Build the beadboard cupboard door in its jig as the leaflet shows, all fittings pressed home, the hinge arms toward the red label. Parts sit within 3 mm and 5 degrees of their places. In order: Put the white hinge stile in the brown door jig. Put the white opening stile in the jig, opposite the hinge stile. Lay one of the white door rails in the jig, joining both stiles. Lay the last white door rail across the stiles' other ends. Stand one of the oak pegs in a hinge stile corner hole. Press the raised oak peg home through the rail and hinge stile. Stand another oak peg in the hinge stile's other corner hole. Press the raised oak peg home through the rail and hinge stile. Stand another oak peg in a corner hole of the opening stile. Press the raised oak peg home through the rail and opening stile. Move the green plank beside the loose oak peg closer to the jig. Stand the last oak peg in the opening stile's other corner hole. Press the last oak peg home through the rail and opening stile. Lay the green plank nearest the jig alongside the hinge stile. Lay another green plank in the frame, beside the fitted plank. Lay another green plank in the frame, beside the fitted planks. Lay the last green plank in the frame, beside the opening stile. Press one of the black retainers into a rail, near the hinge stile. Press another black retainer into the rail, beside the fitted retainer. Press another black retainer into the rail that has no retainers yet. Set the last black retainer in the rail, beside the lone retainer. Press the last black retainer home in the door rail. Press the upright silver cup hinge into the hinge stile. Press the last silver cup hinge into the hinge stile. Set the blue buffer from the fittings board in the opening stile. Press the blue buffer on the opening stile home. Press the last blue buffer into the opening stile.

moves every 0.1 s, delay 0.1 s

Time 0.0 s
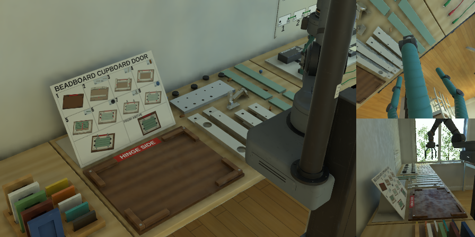C536 R624721638500600500579500561128e613610594

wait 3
R500499500e499503497
Re499505495
Re499506495
Re499507495
Re499509494
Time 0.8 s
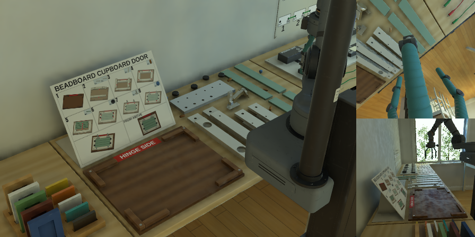C536 R624721638500600500579500561128e612613592

Re499510493
Re498512493
Re498513493
R500499500e499514492
Re499515492
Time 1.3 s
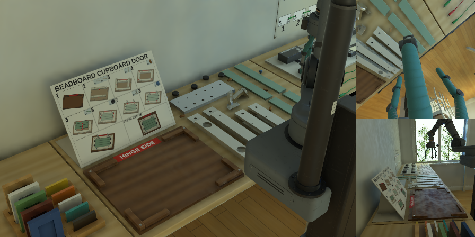C536 R624721638500600500579500561128e611619588

Re498516493
Re499517494
Re499518494
Re499518494
Re499518495
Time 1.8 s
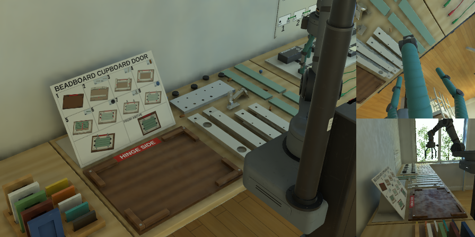C536 R624721638499600500579500561128e611628584

Re499518496
Re499518496
Re500519497
Re500519497
Re500519498
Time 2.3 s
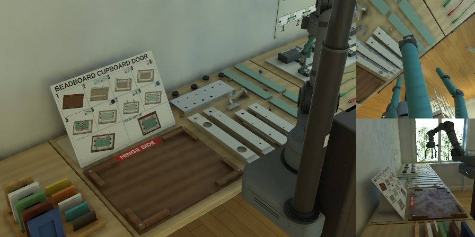C536 R624721638499600500579500562128e610638581

R500501500e500519499
Re500520499
Re500520500
Re500516500
R500501499e500512501
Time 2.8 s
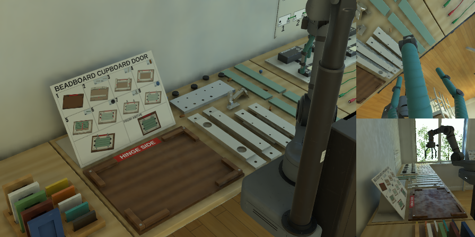C536 R624721638499600500579500562128e610648581

Re500509501
hold
R500501501e501505501
Re501505501
R500501500
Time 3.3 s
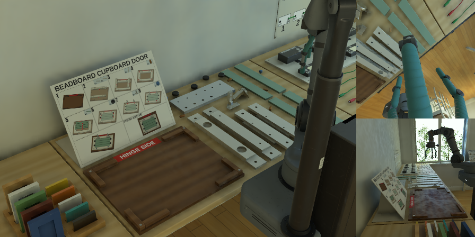C536 R624721638500600500579500562128e610652581

hold
hold
R500491500
R497483499500501500460
R487489495500501500460
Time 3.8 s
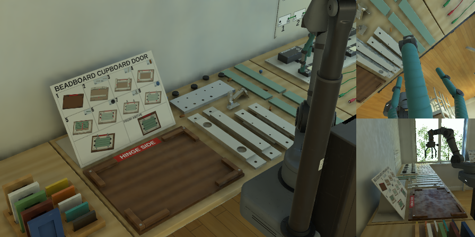C536 R623717637499600500579500561128e610652581

R475502491500500500460
R464514488500500500460
R458522486
R456526485
R456527485
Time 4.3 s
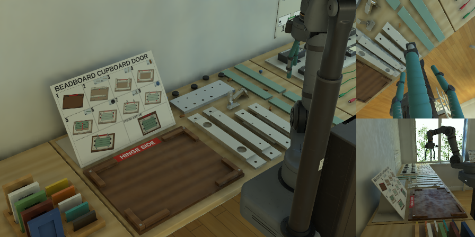C536 R604726631500600500579500561090e600648573

R457527485
R457527484
R457527484
R457527485
R457527485
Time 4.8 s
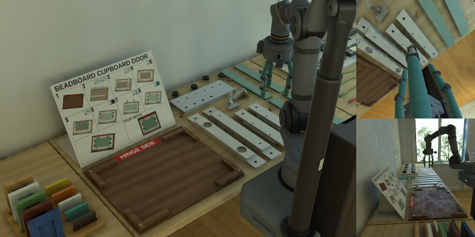C536 R580741623500600500580500561084e589647569

R457528485
R457529485
R458529485
R458529485
R459528486
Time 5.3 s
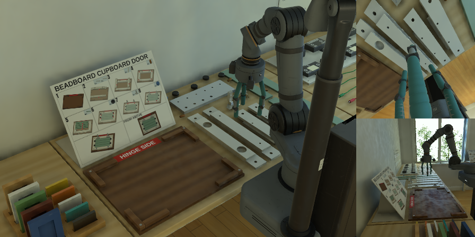C536 R555759614500600500580500560084e575648572

R463528487
R470527489
R483523494
R494518498
R499510500
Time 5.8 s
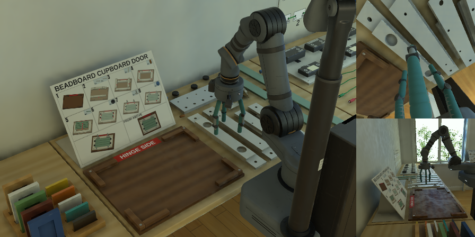C536 R544770611500600500580500560084e563652578

hold
R501500500500500500500
hold
R500501501
R500508501
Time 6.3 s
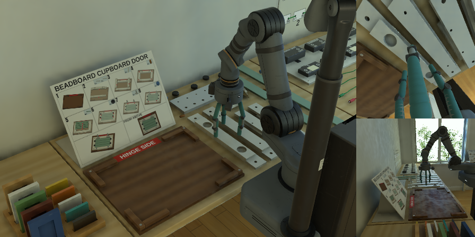C536 R544771611500600500580500560084e563652578

R501514501
R501516500499499500500
R501513500
R501507500
hold
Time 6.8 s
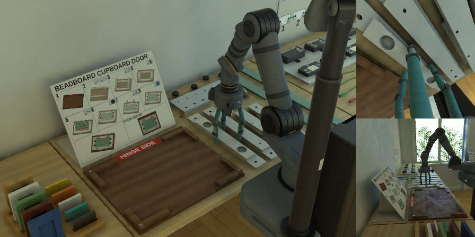C536 R545778611500600499579501561084e560655583

R500500499
R500500500500500500470
hold
R500500500
hold
hold
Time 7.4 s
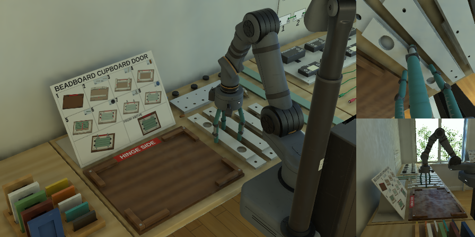C536 R545778611500600499579501561084e560655583

hold
hold
hold
hold
hold
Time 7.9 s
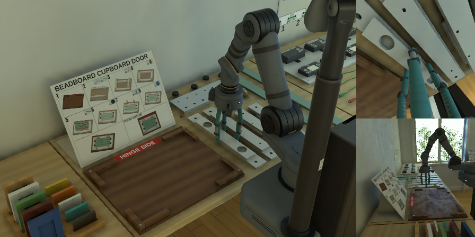C536 R545778611500600499579501561067e560655583

R500498500
R500489500
R499478500500501500500
R494473498501505500500
R489474495501509500500
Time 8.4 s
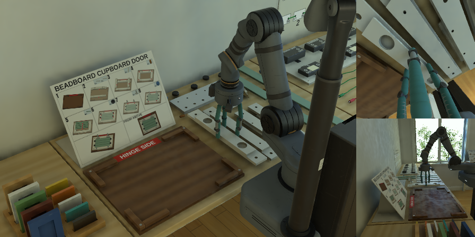C536 R544770611500600499581501558067e563652578

R483483492500513500500
R479493491500516500500
R476497490500517500500
R474497489500517500500
R473497488500517500500
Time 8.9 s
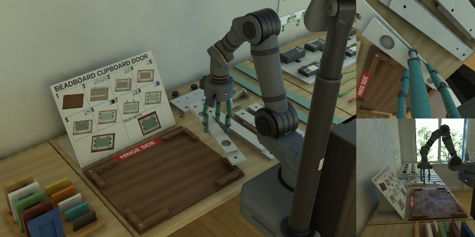C536 R532765606500600499595500532066e557651571

R472498487500517500500
R470498487501517500500
R469497487501517501500
R469498486500516501500
R468498486500516501500
